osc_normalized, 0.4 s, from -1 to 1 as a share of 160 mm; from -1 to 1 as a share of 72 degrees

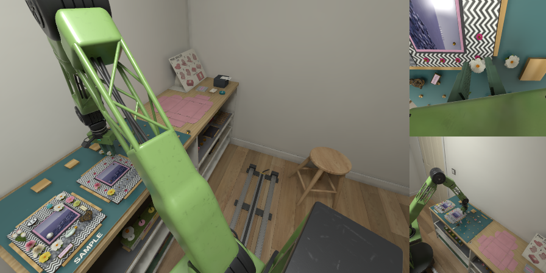R 769 -18 48, 0 0 -100, 85 53 0, 30. Base. Camera -2 131 671, 52 -58 -63, -74 -67 0

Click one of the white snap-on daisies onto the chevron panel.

[-0.001, 0.001, -0.074, 0.000, 0.000, 0.000, 0.49, 0.000, 0.000, 0.000]
